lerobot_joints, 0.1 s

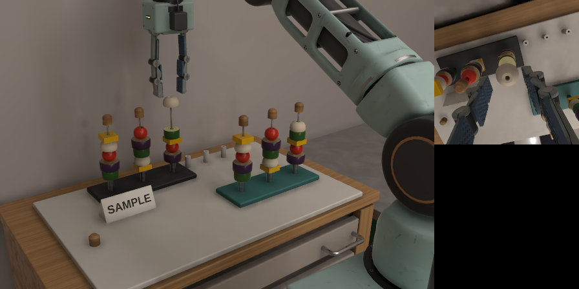R joints -1 54 -3 37 3 88 -4, 700 0 236, 3 0 -100, 6 -100 0, 47. Torso joints 435. Base. Camera -242 476 517, 78 -50 -37, -54 -84 0
{"j1.pos": -1.1, "j2.pos": 54.2, "j3.pos": -3.3, "j4.pos": 36.8, "j5.pos": 2.8, "j6.pos": 87.6, "j7.pos": -4.5, "grip.pos": 34, "t1.pos": 434.6, "forward.pos": 0.0, "left.pos": 0.0, "turn_left.pos": 0.0}

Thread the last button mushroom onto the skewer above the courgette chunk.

{"j1.pos": -1.0, "j2.pos": 54.0, "j3.pos": -3.3, "j4.pos": 37.0, "j5.pos": 2.8, "j6.pos": 87.4, "j7.pos": -4.4, "grip.pos": 34, "t1.pos": 434.7, "forward.pos": 0.1, "left.pos": 0.0, "turn_left.pos": 0.0}
